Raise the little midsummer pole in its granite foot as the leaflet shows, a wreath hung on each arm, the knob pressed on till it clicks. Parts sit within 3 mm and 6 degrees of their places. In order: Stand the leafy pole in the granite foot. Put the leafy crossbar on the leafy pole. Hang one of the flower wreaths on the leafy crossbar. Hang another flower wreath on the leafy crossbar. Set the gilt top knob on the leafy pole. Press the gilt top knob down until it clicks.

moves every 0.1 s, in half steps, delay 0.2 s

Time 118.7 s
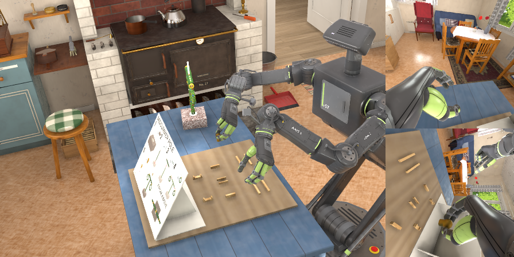C533 R504750617436575484522498403016t515530624i523561626m505561625r490542556l478541551e538744715 L523736533436573476463498593046t515484625i524422626m506422625r490460566l479461559e608741551

R475450593501516498500
R477450593502518501500
R477450593502518501500
R477450593501516498500
R475450593501516498500
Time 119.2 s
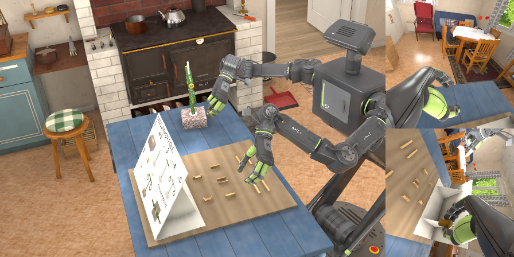C533 R497738643435575494507498400016t515530624i523561626m505561625r490542556l478541551e542738731 L523736533436573476463498593046t515484625i524422626m506422625r490460566l479461559e608741551

R475450593500516500500
R477450593500516500500
R477448593500518500500e520478532
R478450591500516500500e520474528
R477450593500516500500e517480523
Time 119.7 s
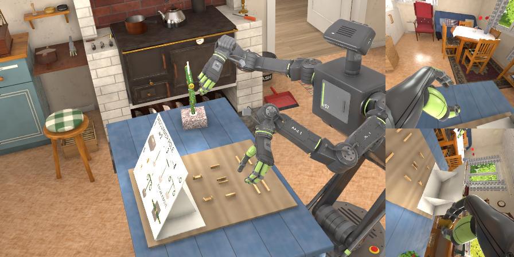C533 R490725669435576503492498400016t515530624i523561626m505561625r490542556l478541551e548733742 L523736533436573476463498593046t515484625i524422626m506422625r490460566l479461559e608741551

R477452593502518501500
R477448593502518501500
R477448593502516499500
R478450591500516500500
R479458586500516500500
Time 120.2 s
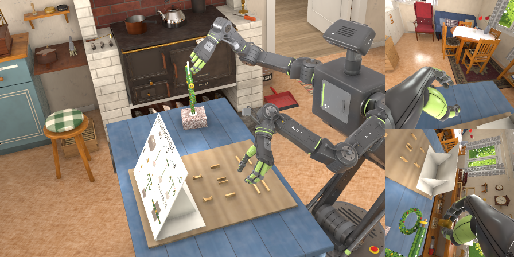C533 R483712695436576514477498403016t515530624i523561626m505561625r490542556l478541551e552728748 L523736533436573476463498593046t515484625i524422626m506422625r490460566l479461559e608741551

R481470578502514501500
R488496553502510501500
R495516528t500508498i500494498r500501499
R499516510
R503504503500502500500
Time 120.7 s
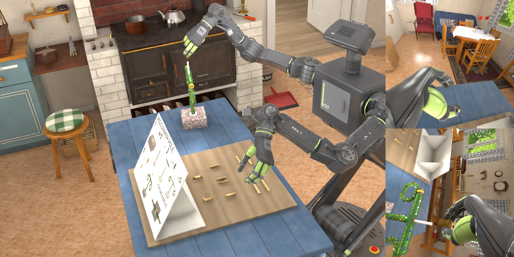C533 R477704717439577521465498406016t515530624i523561626m505561625r490542556l478541551e553724749 L523736533436573476463498593046t515484625i524422626m506422625r490460566l479461559e608741551

hold
hold
hold
hold
R503496497
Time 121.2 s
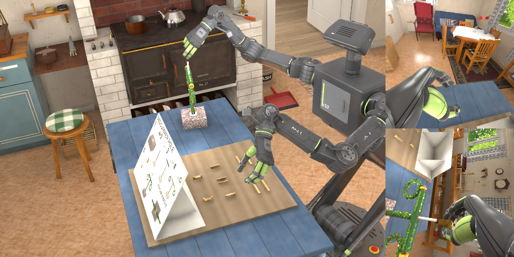C533 R477706718440577522464498407016t515530624i524561625m505561625r490543556l478541551e554725750 L523736533436573476463498593046t515484625i524422626m506422625r490460566l479461559e608741551

R503496495
hold
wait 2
R504498499
R502500499499498502500
R502502499498496501500
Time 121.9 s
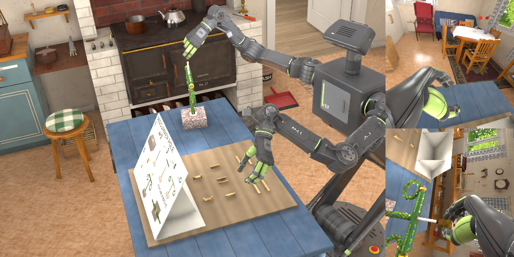C533 R477706718440577522464498407016t515530624i524561625m505561625r490543556l478541551e554725750 L523736533436573476463498593046t515484625i524422626m506422625r490460566l479461559e608741551

R502502499498496499500
R502502499
R502502499t502509498i498495498
R502504499
R502504499
